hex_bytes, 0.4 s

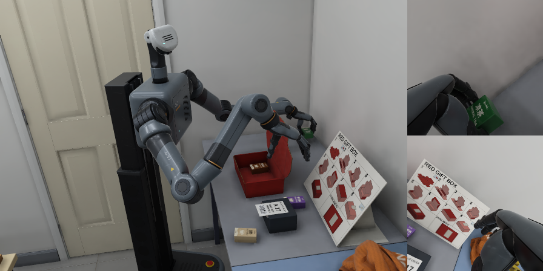R 235 625 1111, -1 100 0, 100 1 -2, 96, tips 17 -13 122, 29 106 123, 6 107 125, -18 107 121. L 508 922 1882, 18 98 1, -98 18 -6, 43, tips 17 -15 124, 26 -75 125, 6 -75 125, -15 -75 121. Base. Camera 1770, -4 43 90, 100 8 0

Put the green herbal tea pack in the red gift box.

7FF8048028008008000008008008008008008008008008008008008008669FC54A80784B9E3B44800800800800800800800800800800800800800800800
